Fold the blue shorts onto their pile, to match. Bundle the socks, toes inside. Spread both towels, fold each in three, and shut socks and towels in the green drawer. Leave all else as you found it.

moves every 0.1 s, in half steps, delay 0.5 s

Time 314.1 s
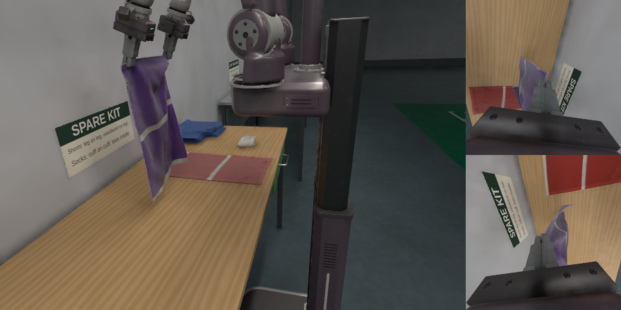C522 R440518529464593510590537477004e517424521 L425518468464593510410462522003e496425437

hold
hold
R502502501 L501502498
R502512501e499512502 L501512498e497512500
R502526501e500528500 L501526498e500528500
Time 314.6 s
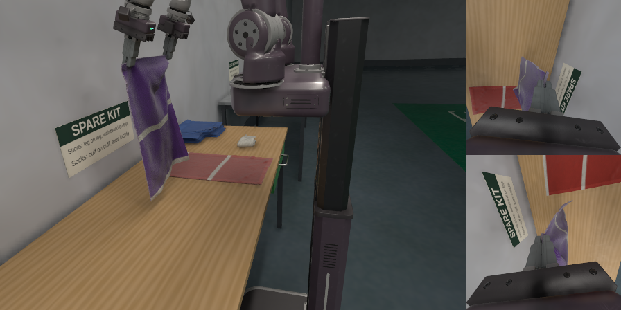C522 R440518529464593510590537477004e517424521 L425518468464593510410462522003e496425437

R502534501e500538500 L501534498e501538498
R503532500e500534500 L501532498e500534500
R503520500e500522500 L501520498e500520500
hold
hold
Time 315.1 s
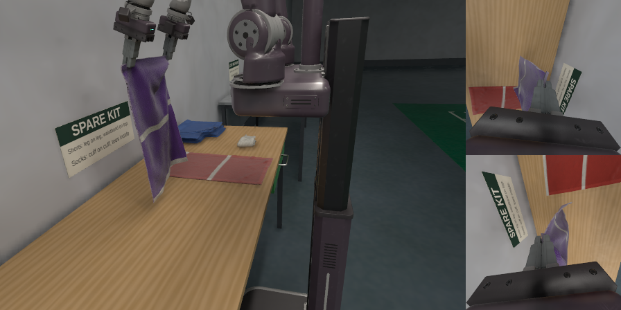C522 R440520529464593510590537477004e516427521 L425520468464593510410462523003e496428437

hold
R502500501
hold
hold
R493502502 L494502498
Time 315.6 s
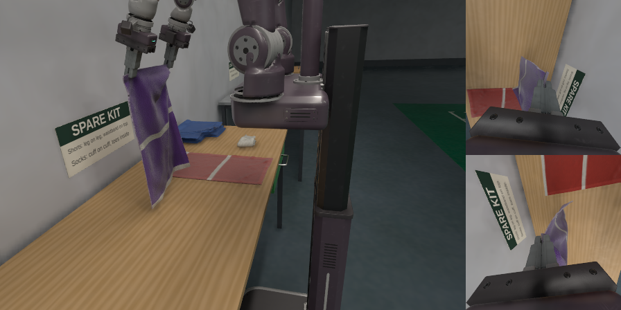C522 R440526529464593510590537477004e517432521 L425526469464593510410462522003e496433437

R483504505500500503500 L484504500502500501500
R471508508499500504500 L471508505503500505500
R460510509499500507500 L459512506503500505500
R453514511500500510500 L451512507505500507500
R447514512500500510500 L447514509504500508500
